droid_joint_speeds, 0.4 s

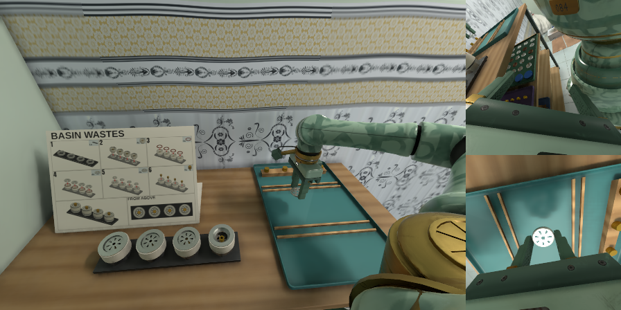R joints 89 99 -86 112 118 -97 -13, 357 -520 80, 0 -1 -100, 83 -56 1, 42. L joints 6 20 -21 118 -137 112 -156, 272 37 -18, -35 -82 -45, -53 57 -63, 110. Torso joints 250. Base. Head -43 33. Camera 169 -61 504, 61 -57 -54, -68 -73 0

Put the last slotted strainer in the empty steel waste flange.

[-0.07, -0.37, 0.21, 0.45, 0.05, -0.25, 0.85, 0.66, 0.00, 0.00, 0.00, 0.00, 0.00, 0.00, 0.00, 0.00, 0.000, 0.000, 0.000, 0.000, 0.00, 0.00]
